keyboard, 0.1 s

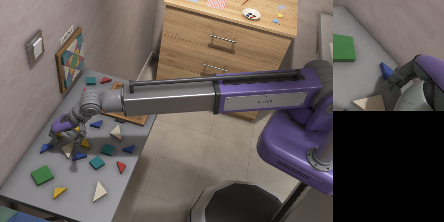R -232 1021 758, 9 100 -1, -99 9 10, 45, tips 15 18 122, 24 77 123, 7 78 123, -8 32 78, -18 32 70. Base. Camera 1071, 9 73 68, 99 -12 0

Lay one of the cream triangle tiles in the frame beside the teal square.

> a1 f8 x1
